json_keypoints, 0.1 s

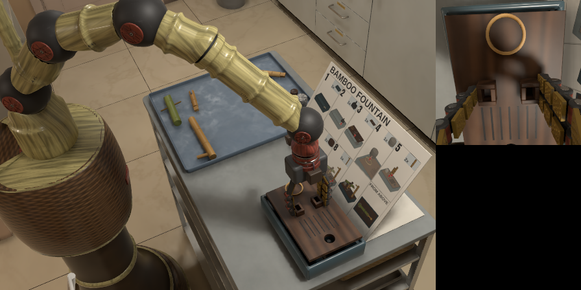R 704 -251 103, 3 -3 -100, 96 29 3, 79. Base. Camera 514 -993 1135, -1 70 -72, 99 -10 -12
{"arm": {"points": [700.3, -248.0, 223.1, 657.2, -265.5, 102.0, 751.6, -236.8, 104.5]}, "base": [0.0, 0.0, 0.000]}

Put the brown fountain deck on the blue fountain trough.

{"arm": {"points": [700.4, -247.0, 222.2, 662.3, -263.5, 101.1, 747.4, -237.3, 103.5]}}
